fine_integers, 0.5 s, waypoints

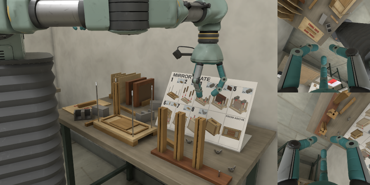R 607 -403 1087, 0 0 -100, 94 34 0, 41, tips 0 -29 147, 25 14 147, -25 14 147. L 378 306 1301, 0 0 -100, 0 -100 0, 34, tips 0 25 147, 22 -13 147, -22 -12 147. Base. Camera 132 -901 1261, 42 87 -26, 90 -44 -1
60744,-40275,108663,-17993,-25746,36,4135,0,-2860,14691,2487,1404,14679,-2501,1442,14691,37763,30606,130147,31404,-5,19,3398,0,2514,14678,2153,-1257,14652,-2156,-1243,14653,0,0,0

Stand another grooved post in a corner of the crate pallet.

60345,-40301,95951,-17978,-25798,20,4118,0,-2875,14719,2540,1407,14676,-2487,1442,14696,37771,30549,130156,31403,-5,20,3447,0,2534,14684,2117,-1202,14630,-2118,-1300,14630,-1,-5,-6
